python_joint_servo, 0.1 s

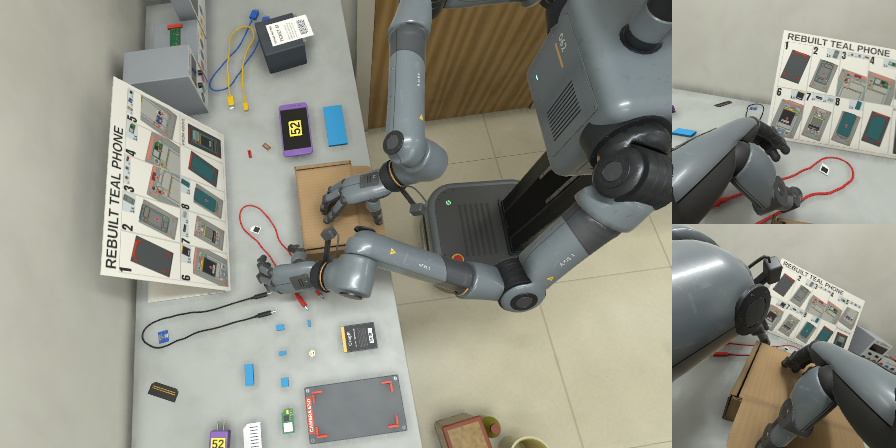R joints 92 21 -80 86 -135 75 -76, 551 174 929, 18 21 -96, 98 -14 15, 96, tips 17 -13 122, 29 102 125, 6 107 125, -18 106 122. L joints 24 29 -7 93 35 -54 57, 720 247 909, 33 -63 -70, -90 -44 -3, 48, tips 17 -14 123, 26 -79 125, 6 -79 124, -15 -79 121. Torso joints 604. Base. Camera 574 501 1792, 2 -34 -94, -100 6 -4
right.servo_j([1.602, 0.361, -1.390, 1.497, -2.350, 1.312, -1.333])
right.gripper.move(0.096)
right.move_thumb(0.017, -0.013, 0.122)
right.move_index(0.029, 0.102, 0.125)
right.move_middle(0.006, 0.107, 0.125)
right.move_ring(-0.018, 0.106, 0.122)
left.servo_j([0.424, 0.507, -0.128, 1.619, 0.603, -0.950, 0.994])
left.gripper.move(0.048)
left.move_thumb(0.017, -0.014, 0.123)
left.move_index(0.026, -0.079, 0.125)
left.move_middle(0.006, -0.079, 0.124)
left.move_ring(-0.015, -0.079, 0.121)
torso.move(0.604)
base.move(0.000, 0.000, 0.000)

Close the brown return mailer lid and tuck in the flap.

right.servo_j([1.621, 0.331, -1.460, 1.563, -2.495, 1.362, -1.209])
right.move_thumb(0.017, -0.014, 0.121)
right.move_index(0.029, 0.106, 0.123)
left.servo_j([0.404, 0.502, -0.128, 1.640, 0.586, -0.959, 1.012])
left.move_index(0.027, -0.079, 0.125)
left.move_ring(-0.016, -0.079, 0.121)
base.move(0.000, 0.000, 0.001)
